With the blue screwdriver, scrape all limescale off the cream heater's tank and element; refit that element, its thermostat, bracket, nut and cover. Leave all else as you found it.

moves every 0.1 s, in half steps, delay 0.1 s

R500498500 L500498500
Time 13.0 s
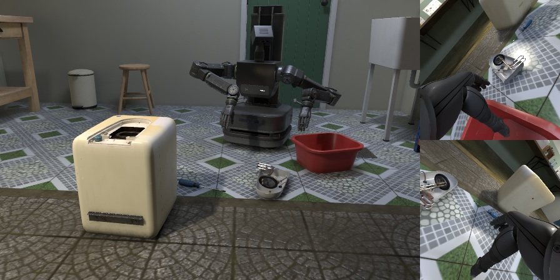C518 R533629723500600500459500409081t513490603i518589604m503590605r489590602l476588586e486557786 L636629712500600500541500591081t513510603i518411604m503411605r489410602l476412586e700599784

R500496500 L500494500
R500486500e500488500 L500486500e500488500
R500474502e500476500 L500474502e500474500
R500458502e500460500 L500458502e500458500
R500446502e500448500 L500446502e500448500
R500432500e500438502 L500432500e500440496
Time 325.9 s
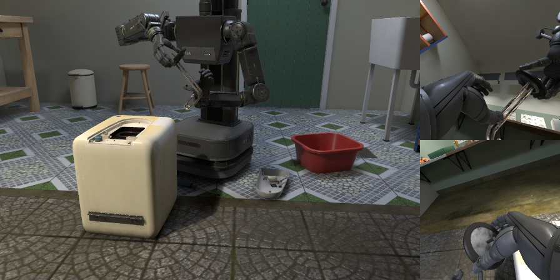C518 R473521573579560490466530411076t512493604i517581605m503582605r490579602l477576591e407503662 L492542585468482407440580505045t513489605i518432606m503432605r490431602l477430591e562571654

hold
hold
hold
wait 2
R471486509496496502500 L486484520494514499500e503504512
R442474515492494503500 L469470539488528501500e503506525
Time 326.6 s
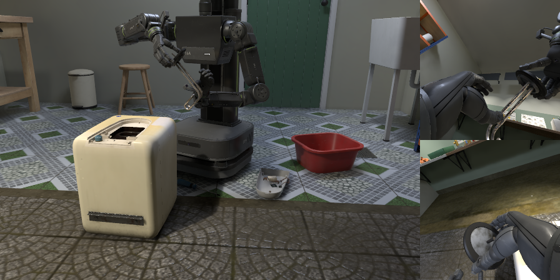C518 R473521573579560490466530411076t512493604i517581605m503582605r490579602l477576591e407503662 L492542585468482407440580505045t513489605i518432606m503432605r490432602l477430591e562571653

R417466521487490505500 L456456553482540500500e507506525
R405466523485490506500 L451452561480546500500
R403474523485488506500 L448454563480548500500
R399482523485488506500 L448456564482550498500
R399496523485488506500 L448460566484550496500
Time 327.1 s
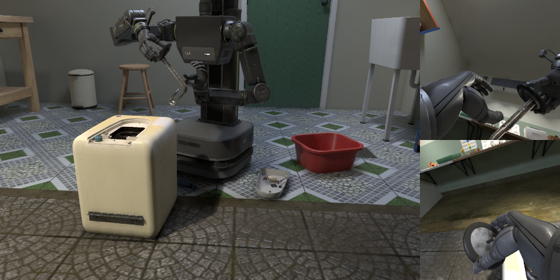C518 R457516576578562490471521407076t512493604i517581605m503582605r490579602l477576591e399503668 L483534595445473421442581512045t513489605i518432606m503432605r490432602l477430591e564571656

R399508523485490508500 L448464568485550494500
R403522523485490506500 L448470568487550492500
R407532523485490506500 L448476570489550489500
R411544522485490506500e471534543 L448482570493550487500
R413552520487490507500 L450488571496550483500
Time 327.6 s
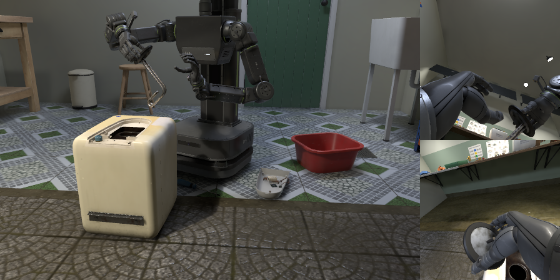C518 R438520580576564489477511403076t512493604i517581605m503582605r490579602l477576591e391508677 L472528609422470446452585523045t513489605i518432606m503432605r490431602l477430591e568568651

R417558519487490507500 L450494569500550482500
R421562519487492507500t500539501r500496500 L450500567502548480500
R423566519489492505500 L450508563507546477500
R429564518489492505500 L451516559509544475500
R448548514 L452524551513542471500e503490476
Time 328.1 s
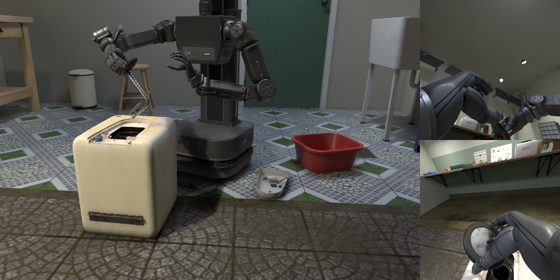C518 R422532584574567489483502402076t511493604i517581605m503582605r489579602l477576591e387516685 L461528622405482473472589536045t513489605i518432606m503432605r490431602l477430591e570565646

R471526509 L453532545516538470500
L455538537520534466500
L456544529522530464500
L459552519526524463500
L463558510530518463500e486518533
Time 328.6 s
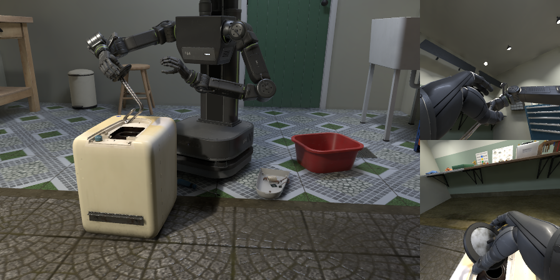C518 R417537585573567488485500401076t511493604i517581605m503582605r489579602l477576591e387520687 L452536630400504495501586551045t513489605i518432606m503432605r490431602l477430591e569565644

R500496502498500500500t503539501r501495500 L468562496532512465500
L471564487534506466500
L475568473536498468500
L478572461536492466500
L484574448536484468500
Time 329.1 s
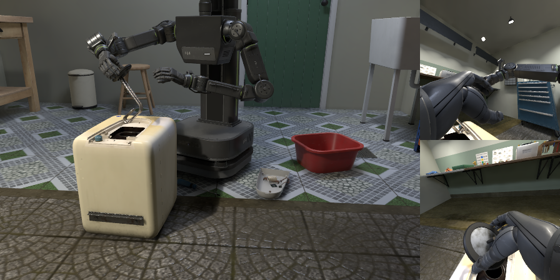C518 R417537585573567488485499401076t512493604i517581605m503582605r489579602l477576591e387520687 L446549628404526505522570568045t513489605i518432606m503432605r490431602l477430591e567566645

L487570438536478470500
L494568429535472476500
L497562423535468480500
L503558418532462486500
L506552414529458489500
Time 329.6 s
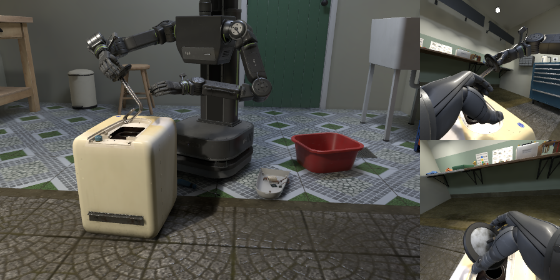C518 R417537585573567488485499401076t512493604i517581605m503582605r489579602l477576591e387520687 L444563615409542498520548585045t513489605i518432606m503432605r490431602l477430591e563563637

L510546413525456493500
L514540411523454497500
L518532412520452500500
L522528412518452504500e461524528
L524524414515450508500e456524529
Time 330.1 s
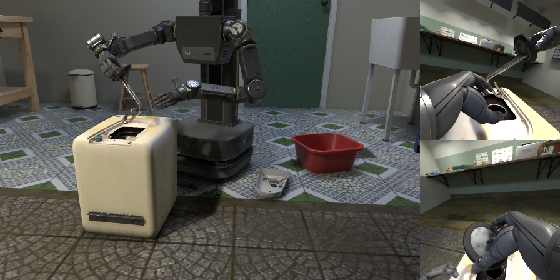C518 R417537585573567488485499401076t512493604i517581605m503582605r489579602l477576591e387520687 L446572597414546480495532595045t513489605i518432606m503432605r490431602l477430591e558565638

L526520418511452509500
L519512440507464507500
L512506465504478504500
Rt501538501m502487500
hold
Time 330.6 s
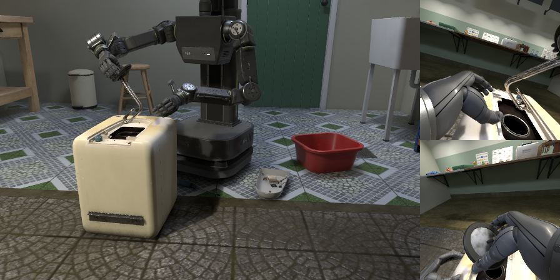C518 R417537585573567488485499401076t512493604i517581605m503582605r489579602l477576591e387520687 L450575584419545462471525592045t513489605i518432606m503432605r490431602l477430591e551569642

hold
hold
hold
hold
R502498500 L502500500
hold
hold
R502496500
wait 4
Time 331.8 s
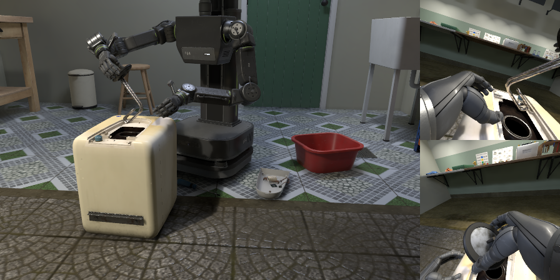C518 R417537585573567488485499401076t512493604i517581605m504582605r489579602l477576591e387520687 L450575584419544461470525592045t513489605i518432606m503432605r490431602l477430591e550569642

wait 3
R498510502507504495500
R496524500512508487500
R490534501512510485500
R486538502508508487500
R483536504503504488500
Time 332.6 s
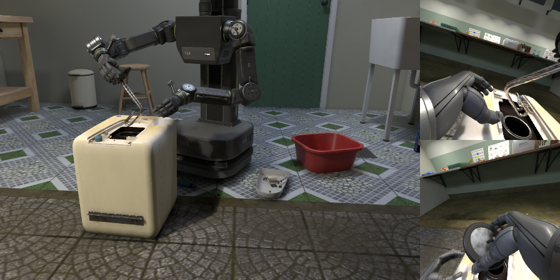C518 R416540585576564489481505402076t512493604i517581605m504582605r489579602l477576591e388521687 L450575584419544461470525592045t513489605i518432606m503432605r490431602l477430591e550569642

R481536506501502490500
R479536504499500490500
R479538506499500490500
R477536503497500490500
R477538505497500490500
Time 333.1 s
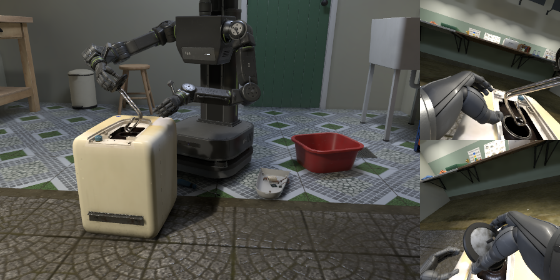C518 R413548585581558488481507402076t512493604i517581605m504582605r489579602l477576591e389526687 L450575584419544461470525592045t513489605i518432606m503432605r490431602l477430591e550569642

R477536503497500490500t502537501m500487500r501494501
R479536504499500492500
R479534504499502494500
R479536504
R479534504500500500500r501496500
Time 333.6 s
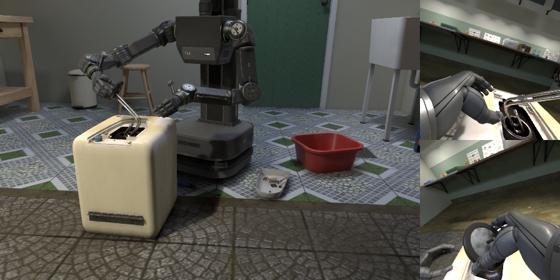C518 R408555586584553488481507402076t512493604i517581605m503582605r490579602l477576591e391530687 L450575584419544461470525592045t513489605i518432606m503432605r490431602l477430591e550569642

R479534504500500502500e507502491
R483532504501500508500
R487532505502500514500
R494530503504500521500
R502530502503500527500
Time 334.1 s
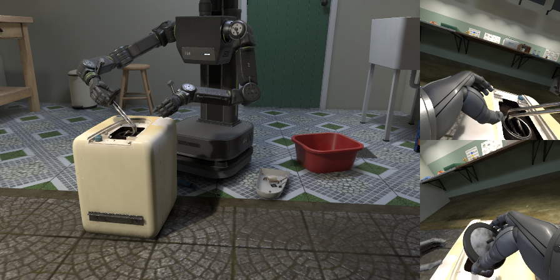C518 R405562586581557488481507402076t512493604i517581605m503582605r490579602l477576591e392531686 L450575584419544461470525592045t513489605i518432606m503432605r490431602l477430591e550569642

R510528501505500529500
R514526498503500529500
R521524492503500527500
R525524489501500522500
R530522485502500518500
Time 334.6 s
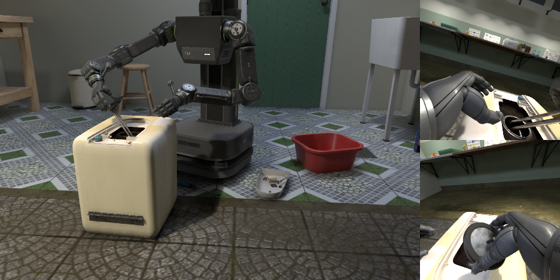C518 R406569585570571490479506402076t512493604i517581605m503582605r490579602l477576591e392530686 L450575584419544461470525592045t513489605i518432606m503432605r490431602l477430591e550569642

R532522486502500518500
R532522484502500518500
R532522486502500518500
R532522486502500518500
R534522486502500518500
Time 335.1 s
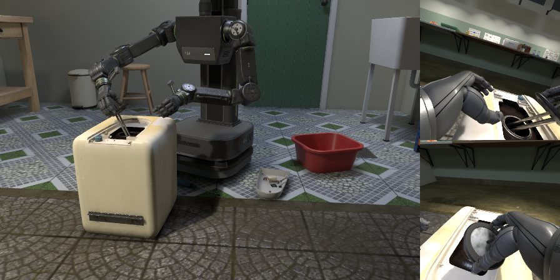C518 R412574582560579491479505402076t512493604i517581605m503582605r490579602l477576591e394530684 L450575584419544461470525592045t513489605i518432606m503432605r490431602l477430591e550569642

R534522488502500518500
R534524488504500521500
R534522488504500521500
R533524490503500523500
R531524490503500523500
